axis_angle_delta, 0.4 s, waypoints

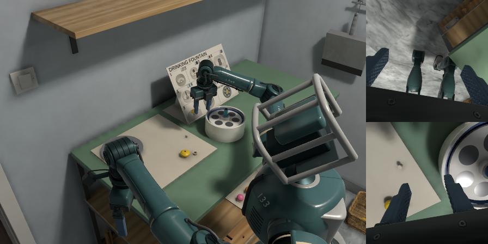R 347 -557 151, 5 -5 -100, -81 -59 -1, 51. L 471 142 269, 0 0 -100, 0 -100 0, 110. Base. Camera 244 676 964, 12 -80 -58, -99 -15 0

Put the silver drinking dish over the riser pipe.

right position: 13.8 7.1 -2.0; rotation: -0.27 -0.27 0.92 19.4
left position: 0.0 0.0 0.0; rotation: -0.81 0.57 0.17 0.1
base: 0.0 0.0 0.0
